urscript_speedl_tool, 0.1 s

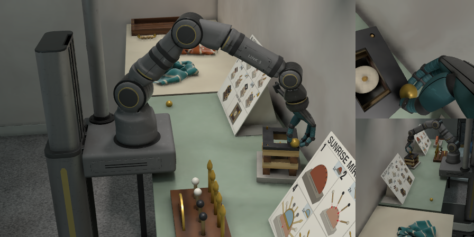R 334 700 1338, -35 94 -6, 93 35 11, 25, tips 12 21 104, 18 58 105, 4 58 105. Base. Camera 836, -1 42 91, 100 3 0

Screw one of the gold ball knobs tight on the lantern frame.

speedl(in_tool([-0.005, 0.005, 0.001, 0.00, 0.26, 0.78]), a=5)
rq_move(227)
set_thumb([0.001, 0.014, -0.004])
set_index([-0.005, -0.014, -0.003])
set_middle([0.000, -0.011, -0.004])
set_base([0.000, 0.000, 0.00])
